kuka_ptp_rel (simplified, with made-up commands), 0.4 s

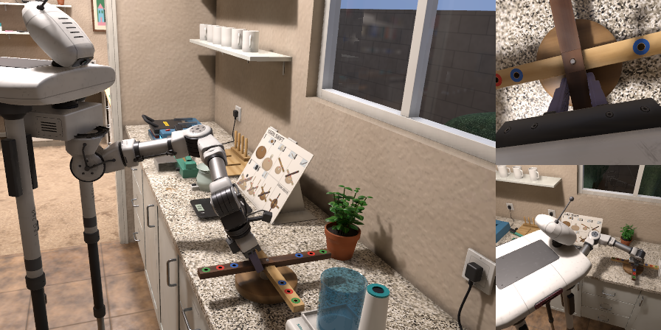R joints -27 103 100 94 103 84 -104, 830 -123 959, 35 24 -90, 57 -82 0, 29. Torso joints 670. Base. Camera 1047 -1189 1626, -22 92 -33, 97 25 4

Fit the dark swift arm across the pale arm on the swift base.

PTP_REL {A1 0.03, A2 -0.31, A3 0.30, A4 0.06, A5 0.35, A6 -0.23, A7 -0.21}
GRIP(0.0)
